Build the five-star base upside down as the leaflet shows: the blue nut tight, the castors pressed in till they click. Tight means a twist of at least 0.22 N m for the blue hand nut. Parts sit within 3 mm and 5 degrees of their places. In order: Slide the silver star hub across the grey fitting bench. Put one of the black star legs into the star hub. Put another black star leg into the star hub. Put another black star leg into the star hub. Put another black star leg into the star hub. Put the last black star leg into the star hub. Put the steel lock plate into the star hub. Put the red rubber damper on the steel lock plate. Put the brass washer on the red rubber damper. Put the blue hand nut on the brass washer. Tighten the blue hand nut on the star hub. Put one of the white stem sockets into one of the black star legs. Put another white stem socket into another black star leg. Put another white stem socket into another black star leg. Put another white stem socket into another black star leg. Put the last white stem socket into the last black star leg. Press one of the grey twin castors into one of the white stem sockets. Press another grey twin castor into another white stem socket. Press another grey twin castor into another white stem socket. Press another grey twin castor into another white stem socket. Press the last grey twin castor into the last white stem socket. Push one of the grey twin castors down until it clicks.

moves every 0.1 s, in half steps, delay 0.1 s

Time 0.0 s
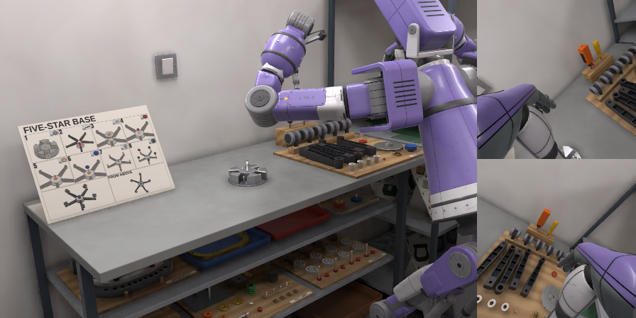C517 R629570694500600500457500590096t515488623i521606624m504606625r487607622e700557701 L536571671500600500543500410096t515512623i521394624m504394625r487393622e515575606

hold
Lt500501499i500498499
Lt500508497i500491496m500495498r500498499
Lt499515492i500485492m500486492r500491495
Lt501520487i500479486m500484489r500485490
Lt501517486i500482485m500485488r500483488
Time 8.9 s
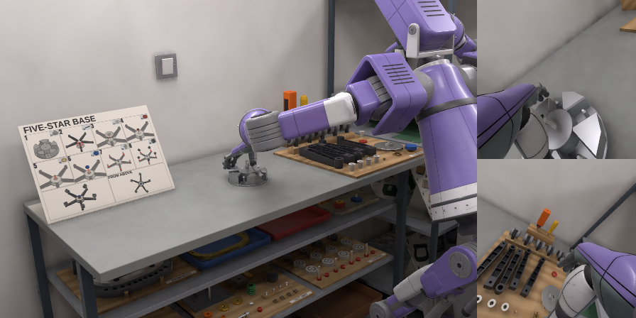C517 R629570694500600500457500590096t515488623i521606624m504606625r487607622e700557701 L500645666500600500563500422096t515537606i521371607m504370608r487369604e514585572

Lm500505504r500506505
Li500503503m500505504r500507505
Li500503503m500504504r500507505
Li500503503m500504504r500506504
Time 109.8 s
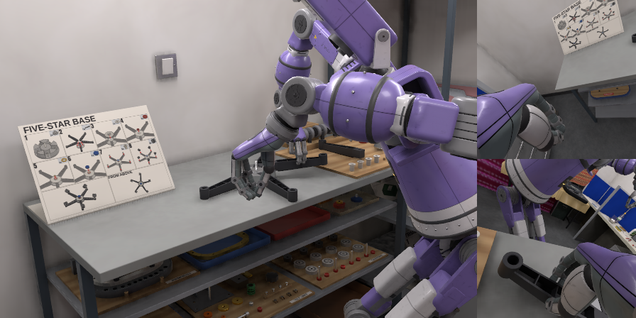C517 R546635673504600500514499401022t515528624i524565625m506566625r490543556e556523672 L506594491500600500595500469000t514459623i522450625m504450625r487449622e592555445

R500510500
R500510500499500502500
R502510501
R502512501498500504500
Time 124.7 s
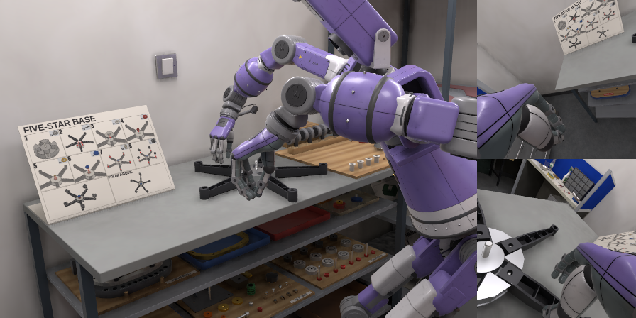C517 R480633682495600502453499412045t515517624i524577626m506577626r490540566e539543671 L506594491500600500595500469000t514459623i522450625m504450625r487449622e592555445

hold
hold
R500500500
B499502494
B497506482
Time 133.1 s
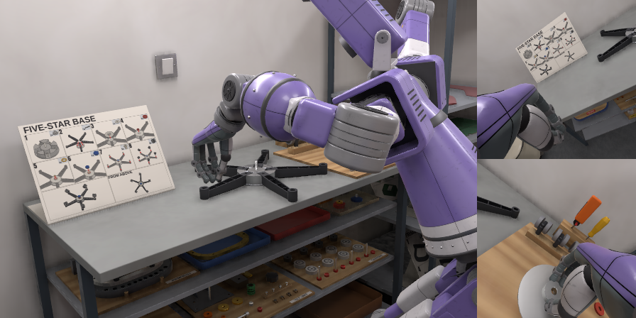C517 R595624715500600500434500575026t515525624i524567625m506566625r490542556e632518657 L485594517500600500575500434000t514459623i522450625m504450625r487449622e546555440

R401500442498482499500
R400498444500482500500
R400496444501482503500
R400498444499482502500
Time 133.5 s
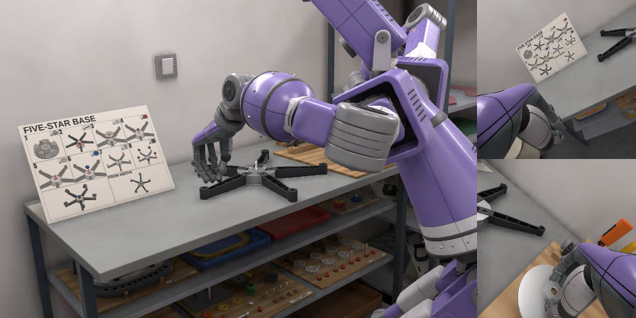C517 R574623704501600500425500566026t515525624i524567625m506566625r490542556e642525659 L485594517500600500575500434000t514459623i522450625m504450625r487449622e546555440

R400500444499484502500
R398500444499484502500
R400498444499482502500
R402496445500482500500
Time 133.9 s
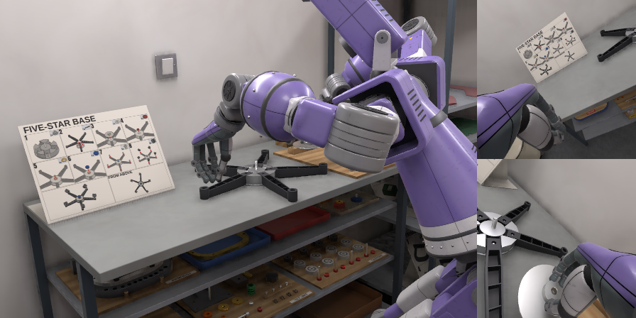C517 R553624692500600500418501557026t515525624i524567625m506566625r490542556e638535666 L485594517500600500575500434000t514459623i522450625m504450625r487449622e546555440

R399496446502482501500e419504522
R397496445501482503500e402484511
R398496444498482504500
R401498442498482504500
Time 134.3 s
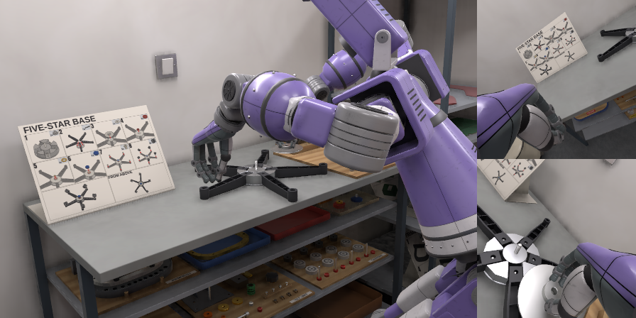C517 R533624681501600500411501546026t515525624i524567625m506566625r490542556e622537671 L485594517500600500575500434000t514459623i522450625m504450625r487449622e546555440

R403498446499484502500
R414498452499484502500
R431498462499488502500e439504491
R453504473499492502500e462520501
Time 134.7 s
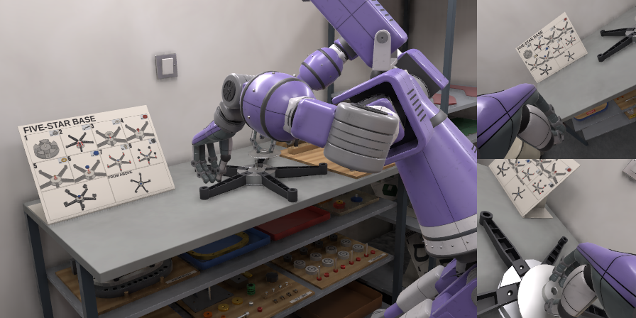C517 R514624670501600500406501535026t515525624i524567625m506566625r490542556e601534669 L485595517500600500575500434000t514459623i522450625m504450625r487449622e546555440

R473512486
R487514495501498503500
hold
hold
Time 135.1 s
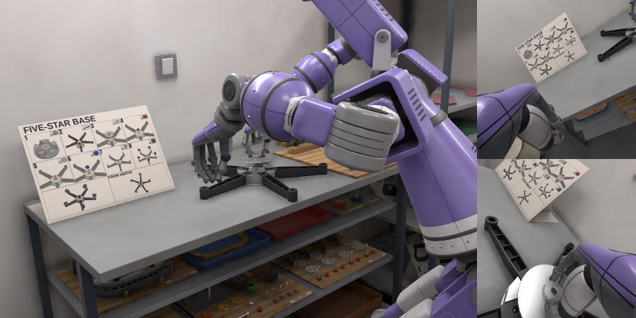C517 R509627667500600500406500533026t515525624i524567625m506566625r490542556e594537669 L485594517500600500575500434000t514459623i522450625m504450625r487449622e546555440

hold
hold
Rt505538483i497478492m500482492r500501500
R497500501498500499500
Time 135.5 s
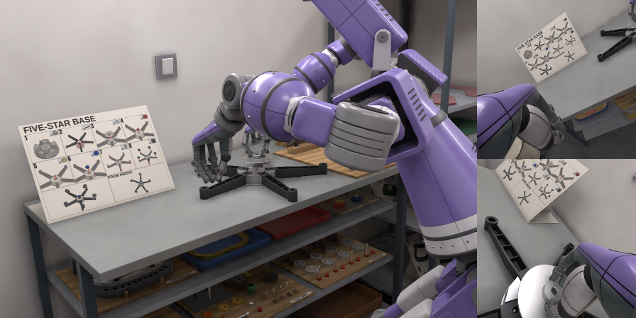C517 R509627667500600500406500533026t515525624i524567625m506566625r490542556e595537669 L485594517500600500575500434000t514459623i522450625m504450625r487449622e546555440

R495502502
R495506502
R497508501
R500510500
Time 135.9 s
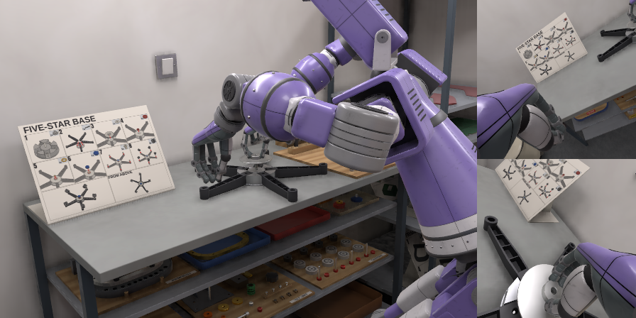C517 R508628668500600499406501533026t515525624i525567625m507567625r490543556e593538669 L485594517500600500575500434000t514459623i522450625m504450625r487449622e546555440

R500510500
R502510501
R501510498t506538483
R501510498
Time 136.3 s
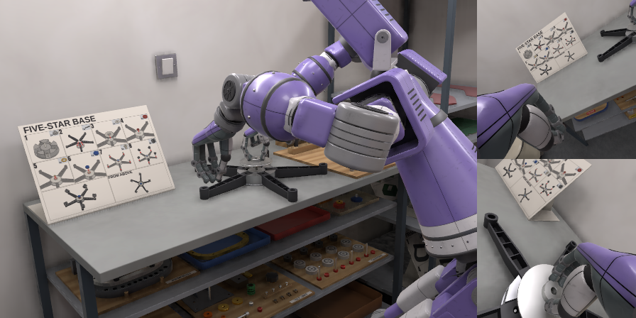C517 R509630668500600499406500533026t515525624i525567625m507567625r490543556e593539669 L485594517500600500575500434000t514459623i522450625m504450625r487449622e546555440

R500510500
R500510500
R500510500
R501510498
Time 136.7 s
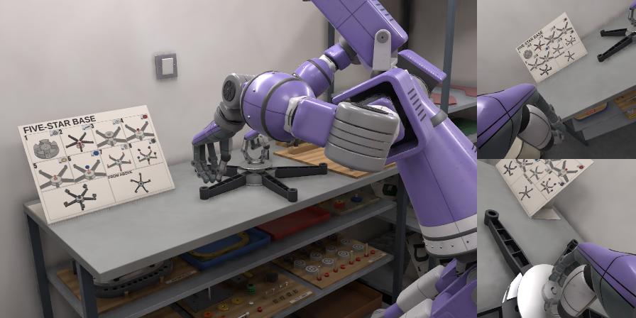C517 R509633668500600499406500533026t516525624i525567625m507567625r490543556e592541670 L485594517500600500575500434000t514459623i522450625m504450625r487449622e546555440

R500510500
R500510500
R500510500
R501510498
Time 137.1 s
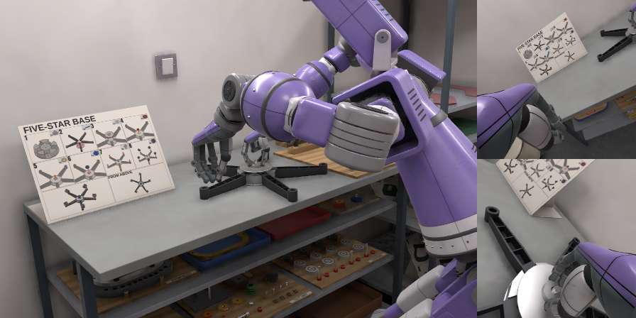C517 R509635668500600499406500533026t516525624i525567625m507567625r490543556e592543670 L485594517500600500575500434000t514459623i522450625m504450625r487449622e546555440

R501510498
hold
Rt506538483i495478492m498482493
hold
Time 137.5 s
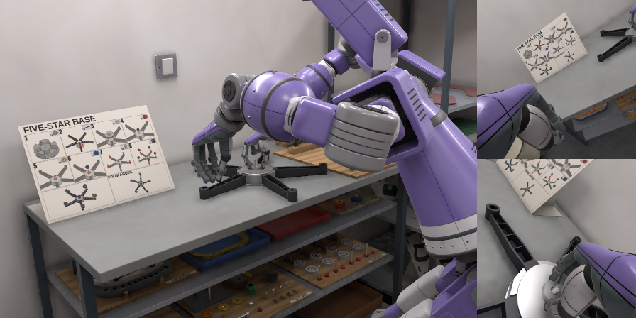C517 R509637668500600499406500533026t516525624i525567625m507567625r490543556e591544671 L485594517500600500575500434000t514459623i522450625m504450625r487449622e546555440

hold
R500502500t504530490i498483495m500487495
Rt500511498i500494499m501496499
Rt498500500i501500500m501501500
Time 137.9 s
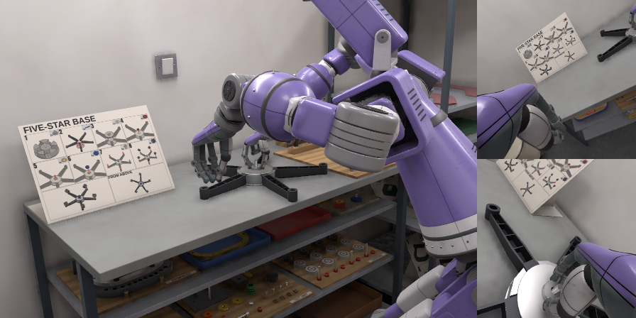C517 R509637668500600499406500533027t518525624i523568626m506566625r490543556e591544671 L485594517500600500575500434000t514459623i522450625m504450625r487449622e546555440

Rt498499500i501501500m500502500
Rt499499500i500502500m500502500
Rt499499500i500502500m500503500
Rt499495499i500505500m500506500r500499501
Rt499493499i500510499m500510499r500498505
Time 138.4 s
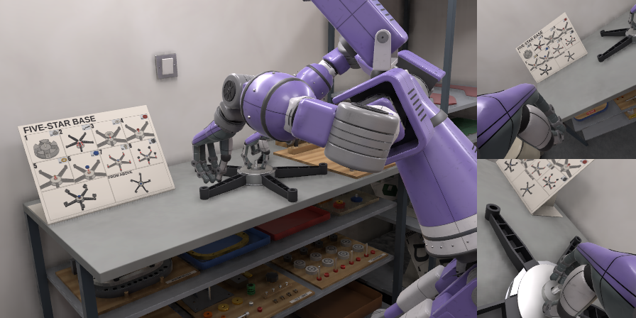C517 R509637667500600499406500533033t516522625i524570626m506569625r490543556e591544671 L485594517500600500575500434000t514459623i522450625m504450625r487449622e546555440

Rt499495500i500510500m500510500r500497507
Ri500508500m500508500r500498506
R500498500t499500501i500504500m500502501r500499505
R500488500
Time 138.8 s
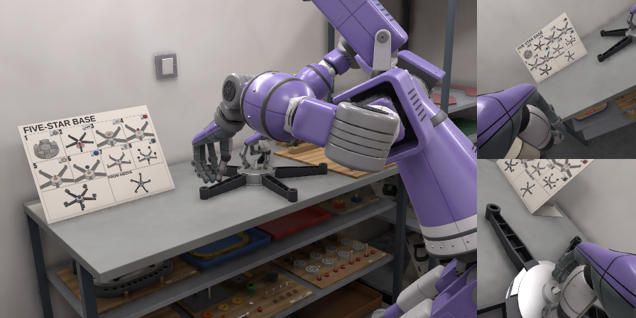C517 R509637667500600499406500533049t515516624i524581625m506580625r490540563e591544671 L485594517500600500575500434000t514459623i522450625m504450625r487449622e546555440

R499472502t500501500i500497500m500498500r500500502
R500456500i500495500m500497500
R500446500i500495500e519474495
R498448499e523488501
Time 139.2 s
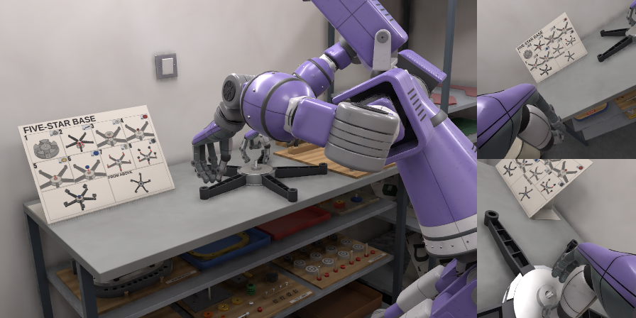C517 R509631667500600499406500533046t515517624i524578625m506578625r490540566e592540670 L485594517500600500575500434000t514459623i522450625m504450625r487449622e546555440

R500458500
R500474500
hold
hold
